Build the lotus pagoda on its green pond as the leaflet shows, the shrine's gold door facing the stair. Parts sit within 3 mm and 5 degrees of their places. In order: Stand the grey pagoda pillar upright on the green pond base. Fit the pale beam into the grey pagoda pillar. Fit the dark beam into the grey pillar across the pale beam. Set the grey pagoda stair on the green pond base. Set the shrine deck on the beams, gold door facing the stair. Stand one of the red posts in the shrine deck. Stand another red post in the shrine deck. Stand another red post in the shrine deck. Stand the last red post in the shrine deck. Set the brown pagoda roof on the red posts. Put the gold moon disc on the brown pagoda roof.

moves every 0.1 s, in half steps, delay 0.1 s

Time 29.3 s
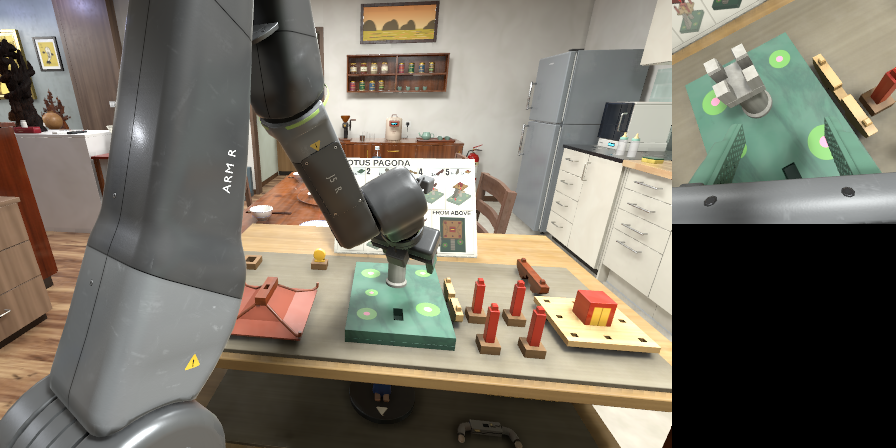C520 R537577401529574561584511447070e481462326

R522500498492534509500
R520502500490536510500
R520504500490536510500
R519504498492536509500
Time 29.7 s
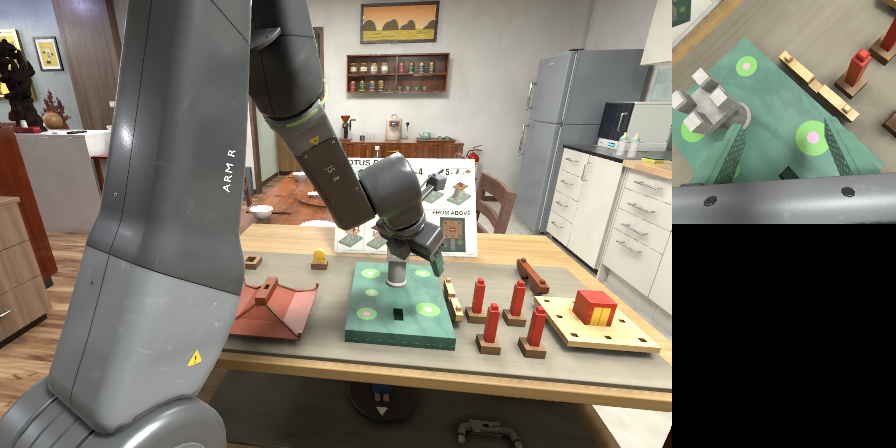C520 R542577401537580546565513425070e480462328

R519506498492536506500
R518508496492536506500
R518510496494538505500
R516512495492538503500
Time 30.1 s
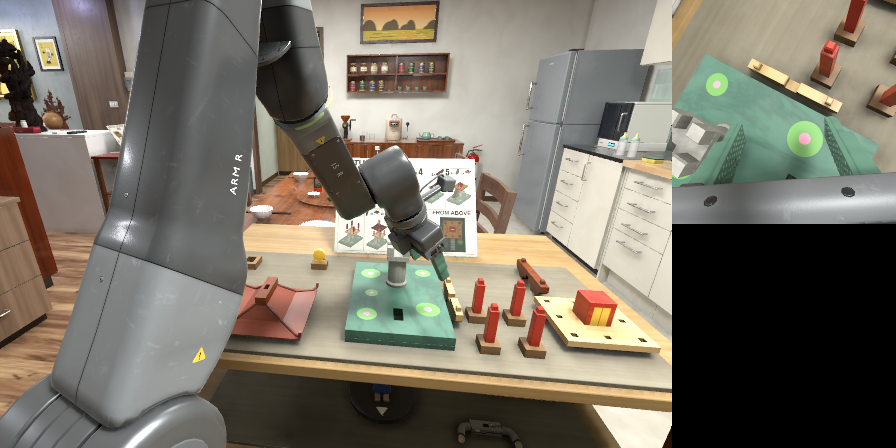C520 R546579401543585530541511409070e480464333

R515512496491536502500
R515514496491536502500
R515516493493538501500
R514518492493536501500
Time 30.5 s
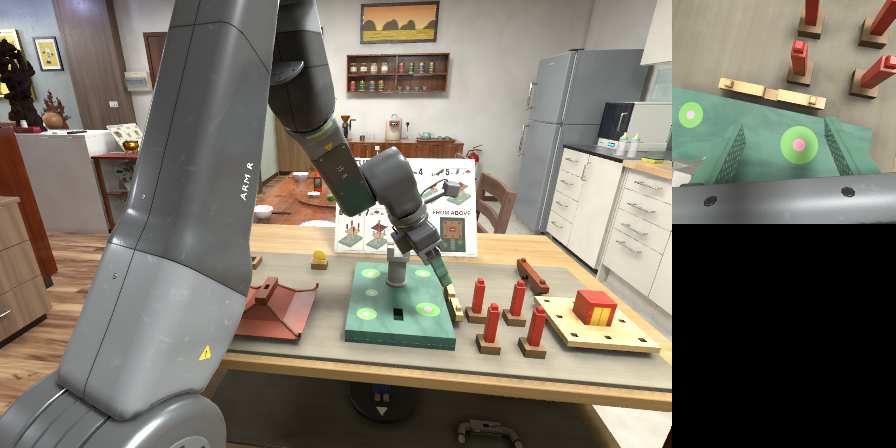C520 R550582400548587514517506402070e482468340

R509518493494530499500
R508516494494524499500
R508516494494518499500
R508514494496512498500
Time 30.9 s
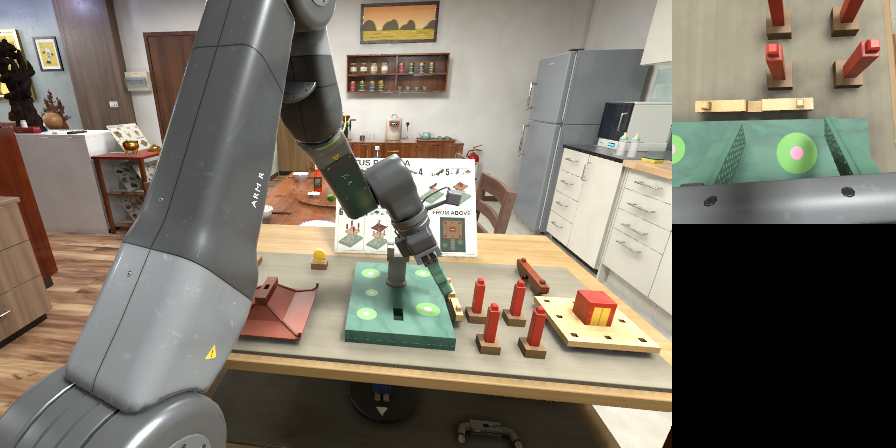C520 R553587399549587496491501400070e485472347

R506514495
R505510496
R502504496500500500500
hold
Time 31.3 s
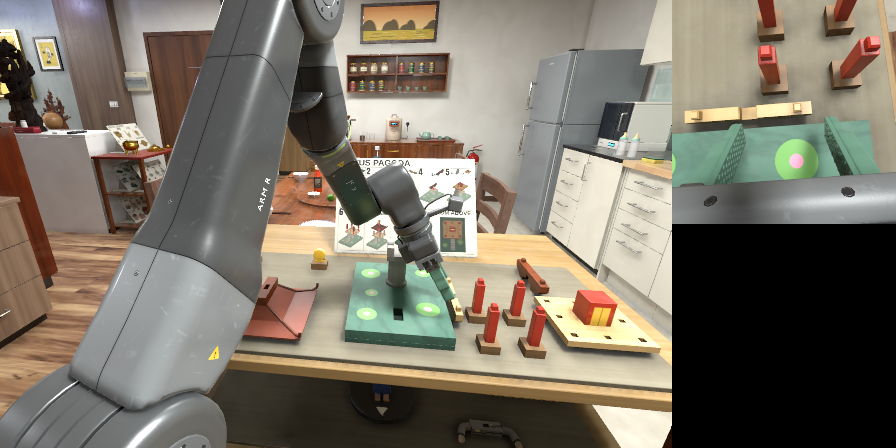C520 R554590398549587493487499401070e487475350

hold
R507514499
R517530499
R520538497
